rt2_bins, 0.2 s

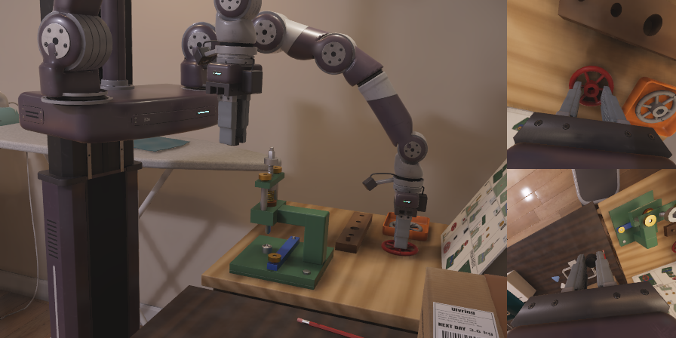R 369 -101 308, -1 -1 -100, -1 100 -1, 21. L 534 348 26, -1 -1 -100, -37 93 0, 38. Base. Camera 906 -805 469, -56 80 -24, 81 58 4

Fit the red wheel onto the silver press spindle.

0 128 128 128 128 128 128 255 128 128 125 128 128 128 152 128 128 128
